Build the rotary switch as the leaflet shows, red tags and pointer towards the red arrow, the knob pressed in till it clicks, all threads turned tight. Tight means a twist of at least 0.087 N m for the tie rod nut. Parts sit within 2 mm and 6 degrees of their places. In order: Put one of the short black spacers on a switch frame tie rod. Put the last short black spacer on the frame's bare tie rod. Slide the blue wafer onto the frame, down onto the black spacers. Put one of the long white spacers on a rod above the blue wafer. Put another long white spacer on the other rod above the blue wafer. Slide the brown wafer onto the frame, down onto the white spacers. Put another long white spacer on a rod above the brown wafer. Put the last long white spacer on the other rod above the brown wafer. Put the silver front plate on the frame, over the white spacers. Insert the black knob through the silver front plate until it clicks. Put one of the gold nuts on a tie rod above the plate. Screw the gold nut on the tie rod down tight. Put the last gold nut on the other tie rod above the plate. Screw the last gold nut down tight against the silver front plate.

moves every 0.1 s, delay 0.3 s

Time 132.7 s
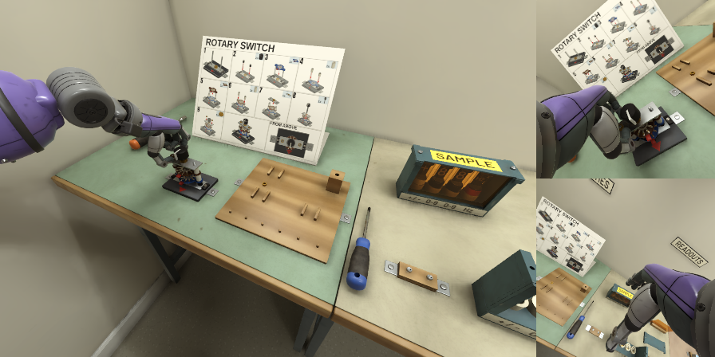C542 R547493295500600500541500591096t515488623i521606624m504606625r487607622e592486243 L444583360502600504458505409008t517470606i518436608m506456574r490460566e383532280 E525542

L490500507501500500500
L487500504
L486501496
L489501487t495497499
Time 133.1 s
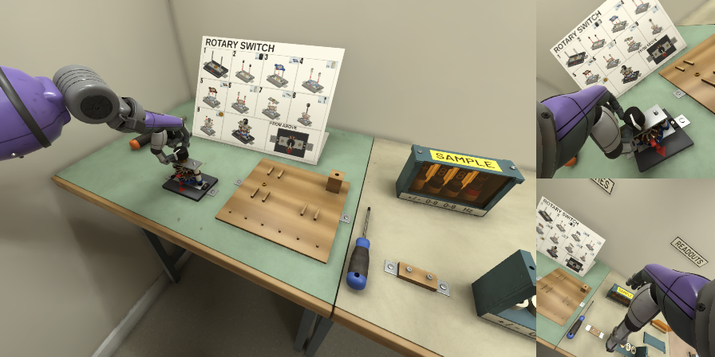C542 R547493295500600500541500591096t515488623i521606624m504606625r487607622e592486243 L444583363502600504458505409010t520471607i518436608m506456574r490460566e384532282 E525542

L497501483t499499500
L504499487
L510500493
L512501497t501500500
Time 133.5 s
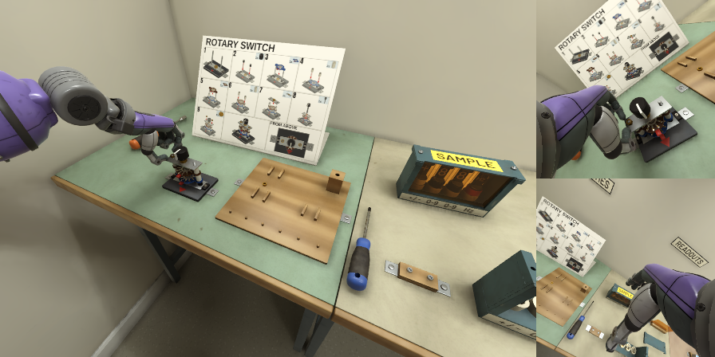C542 R547493295500600500541500591096t515488623i521606624m504606625r487607622e593486242 L439583361502600505458505409008t517470606i518436608m506456574r490460566e383532277 E525542

L511502506i501505498
L509501515i500504498
L503500517i500501500
L496500512
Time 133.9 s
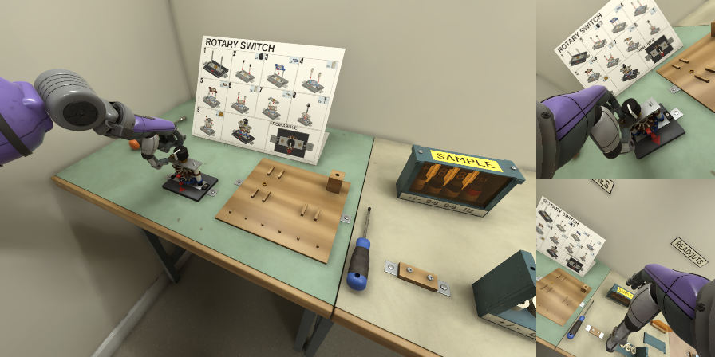C542 R547493295500600500541500591096t515488623i521606624m504606625r487607622e593486242 L442583358502600505458506409009t517469606i517433609m506456574r490460566e382532277 E525542

L490500507
L487501504t497498499
L486501496t495497499
L489501487t495497499
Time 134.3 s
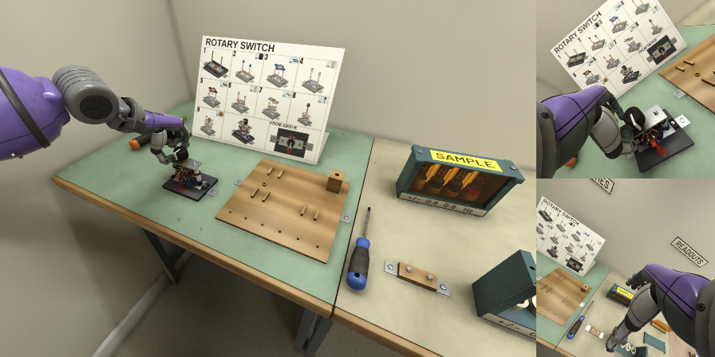C542 R547493295500600500541500591096t515488623i521606624m504606625r487607622e592486243 L444583363502600505458505409010t520471607i518437608m506456574r490460566e384532282 E525542

L497500484
L505499487t499500500
L510500493t501501500
L512502497t502501500
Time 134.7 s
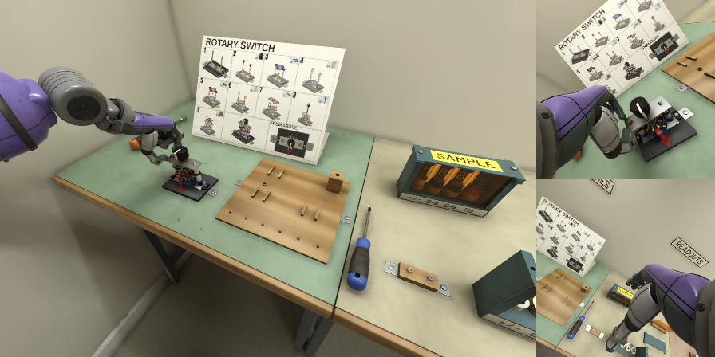C542 R547493295500600500541500591096t515488623i521606624m504606625r487607622e593486242 L439583361502600505458505409007t517469606i518437608m506456574r490460566e382532277 E525542

L512502506i501505498
L509501515
L502500516i500501499
L495500512
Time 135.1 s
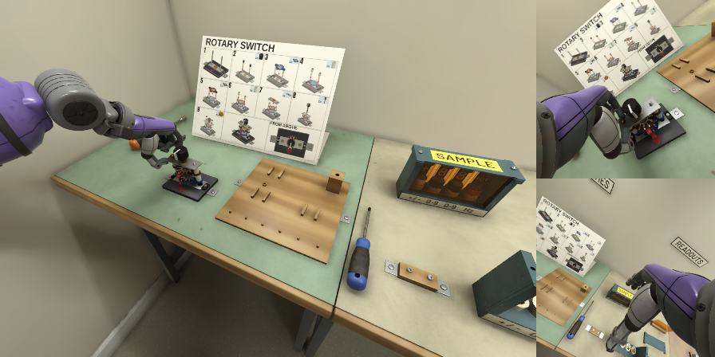C542 R547493295500600500541500591096t515488623i521606624m504606625r487607622e592486242 L442583358502600505458506409009t517469606i518434609m506456574r490460566e382532277 E525542

L490500507i499499500
L488500504t497498500
L487501496t495497499
L490501487t496497499
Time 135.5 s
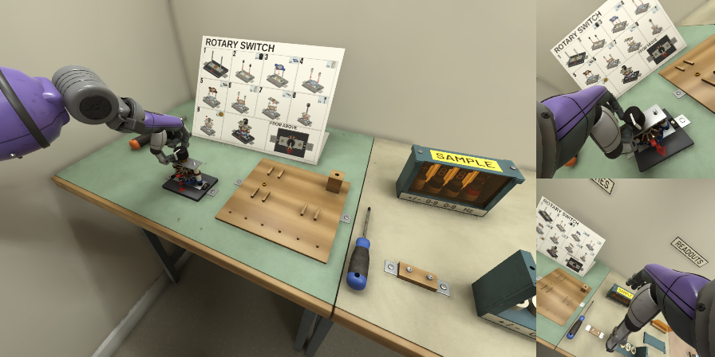C542 R547493295500600500541500591096t515488623i521606624m504606625r487607622e592486243 L444583363502600505458505409009t519471607i518437607m506456574r490460566e384532282 E525542

L497500483t497498499
L504499487t499500500
L509500493t501501500i500501500
L512501497i501504499
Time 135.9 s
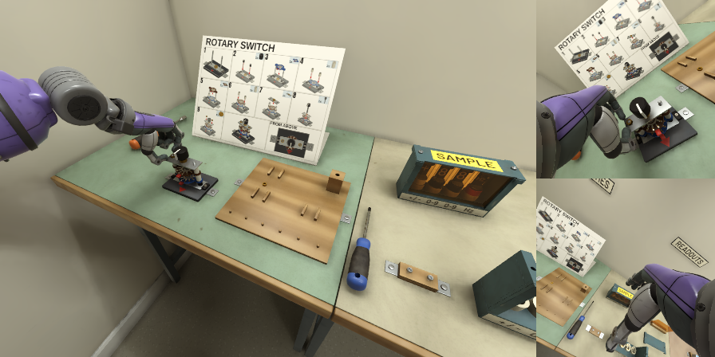C542 R547493295500600500541500591096t515488623i521606624m504606625r487607622e593486242 L440583362502600505458505409008t517469606i518436607m506456574r490460566e383531277 E525542

L512501506i501505499
L510501515i501505499
L503500517i500501499
L495500512
